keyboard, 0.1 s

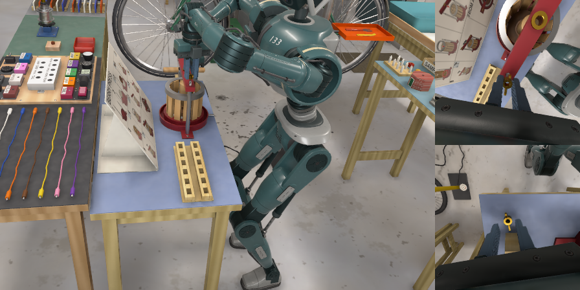R -28 828 1618, 0 100 0, 40 0 -92, 30. L -31 625 1242, 0 100 -1, 91 0 42, 17. Base. Camera 872, 6 59 81, 100 -9 0

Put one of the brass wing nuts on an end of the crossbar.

L> x17
